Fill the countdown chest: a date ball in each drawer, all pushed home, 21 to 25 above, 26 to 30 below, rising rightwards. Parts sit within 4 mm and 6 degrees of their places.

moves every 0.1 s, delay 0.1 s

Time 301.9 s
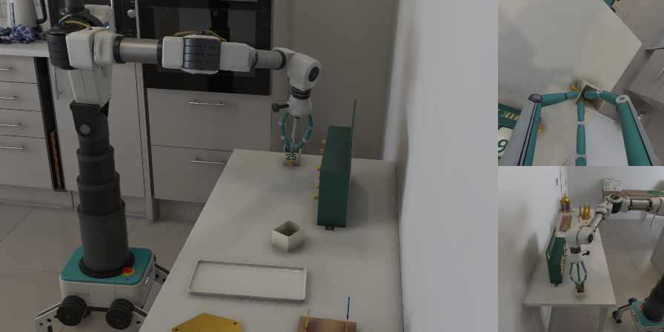C525 R531703721492597523514478597015t500486700i512507700m488507700e465606652

R496514503
R497513502
R498508501
R499504501
Rm499500500
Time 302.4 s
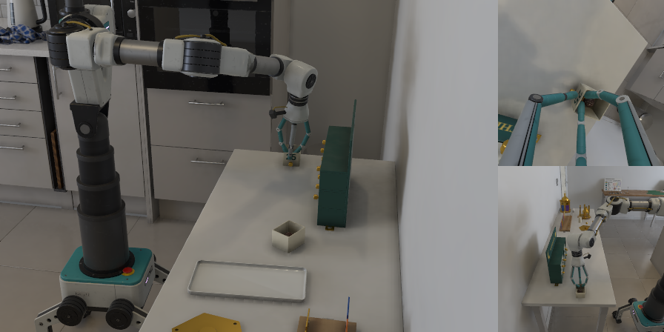C525 R530708721493597523514478596014t500486700i511507700m489507700e465609652

Ri501499500
Ri502499500m498500500
Rm497500500
hold
Rt500505500i496497500m502498501
hold
Rt500505500i496497500m503497501
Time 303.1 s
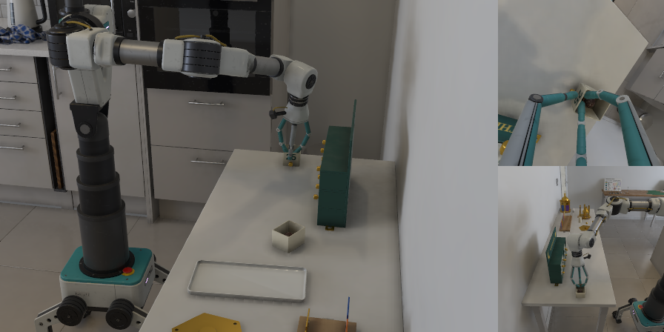C525 R530708721493597523514478596012t500487700i510507699m490507699e465609652

Rt500506500i496497500m504497500
Rt500501500i496497500m505497500
Ri495497499m505496499
Rt500511496i489493495m511493495
Rt500528487i470482482m530482482
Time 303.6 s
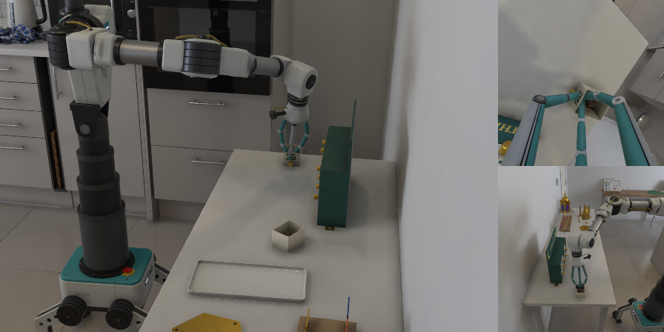C525 R530709721493597523514478596003t500490700i506504700m495504700e465609652

Rt500542478i454473467m546473467
Rt500543475i451470462m549470462
R498495501499500498500
R497488501498500495500t500541477
R495479497497503492500t500540478
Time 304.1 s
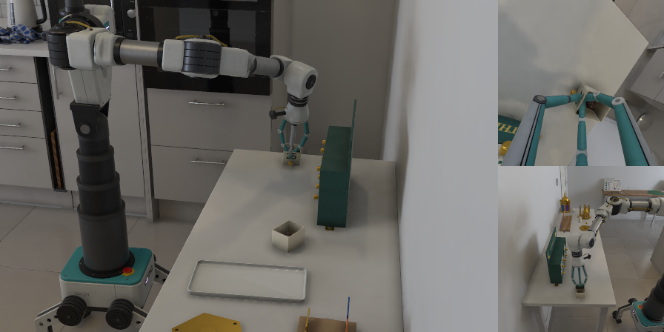C525 R530709721493597523514478597000t500496697i503505699m497505699e465609652

R492470490497508491500i452469463e490470474
R490466476498516493500e484466464
R487467458499525496500e477466454
R484472444501532498500
R483477437501537499500
